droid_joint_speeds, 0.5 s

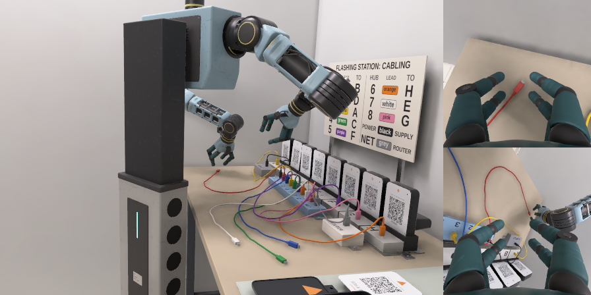R joints -2 58 -22 128 86 -63 -55, 331 -118 215, 0 71 -71, 0 71 71, 39, tips 19 -28 131, 19 27 131, -19 27 131, -19 -27 131. L joints 47 29 -94 92 26 -99 -127, 408 207 53, 22 56 -80, 93 -38 0, 38, tips 19 27 131, 19 -27 131, -19 -28 131, -19 28 131. Torso joints 842. Base. Camera -784 -896 407, 73 66 -18, 68 -74 3

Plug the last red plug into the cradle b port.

[0.00, 0.00, 0.00, 0.00, 0.00, 0.00, 0.00, 0.65, 0.000, 0.000, 0.000, 0.000, 0.000, 0.000, 0.000, 0.000, 0.000, 0.000, 0.000, 0.000, 0.00, 0.43, 0.29, 0.21, 0.51, 0.47, -0.36, 0.66, 0.000, 0.000, 0.000, 0.000, 0.000, 0.000, 0.000, 0.000, 0.000, 0.000, 0.000, 0.000, 0.000, 0.000, 0.000, 0.000]
